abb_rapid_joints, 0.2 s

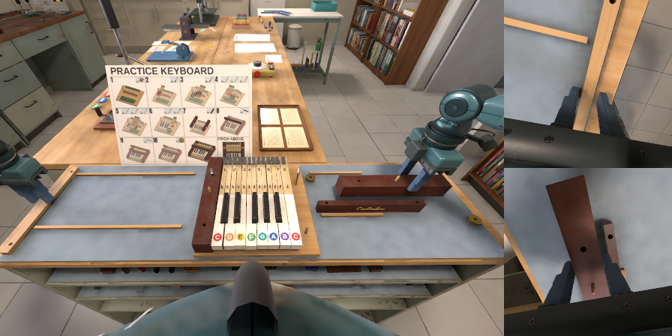R joints 99 64 -110 90 94 -79 -65, 477 -398 85, 0 0 -100, -100 0 0, 40. L joints 61 72 -65 71 83 -85 -2, 450 549 42, -1 0 -100, 0 100 0, 27. Torso joints 356. Base. Head 0 45. Camera 111 0 487, 71 0 -70, 0 -100 0
T_ROB_R: MoveAbsJ [99.3,64.4,-109.5,90.0,93.8,-78.8,-65.3], vmax, fine, tool0;
T_ROB_R: g_MoveTo 39.6;
T_ROB_L: MoveAbsJ [60.7,71.5,-64.9,70.7,82.5,-84.8,-2.5], vmax, fine, tool0;
T_ROB_L: g_MoveTo 27.5;
Set_torso [356.5];
Set_base [0.0,0.0,0.0];
Set_head [0.1,44.7];

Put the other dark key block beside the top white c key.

T_ROB_R: MoveAbsJ [103.0,62.9,-107.6,92.6,95.5,-83.8,-71.2], vmax, fine, tool0;
T_ROB_R: g_MoveTo 29.9;
T_ROB_L: MoveAbsJ [60.7,71.5,-64.9,70.6,82.5,-84.8,-2.5], vmax, fine, tool0;
Set_base [0.0,-0.1,0.0];
